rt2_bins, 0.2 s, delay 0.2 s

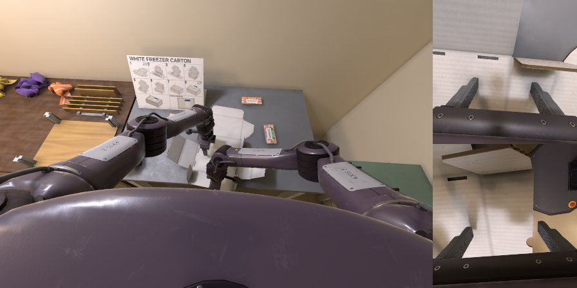R 326 20 22, 8 -1 -100, -99 11 -9, 110. L 514 92 15, 0 0 -100, 99 -11 0, 88. Base. Camera 115 5 836, 45 4 -89, 9 -100 0

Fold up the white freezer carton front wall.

0 133 127 129 128 128 128 0 128 128 128 128 128 128 50 128 128 128
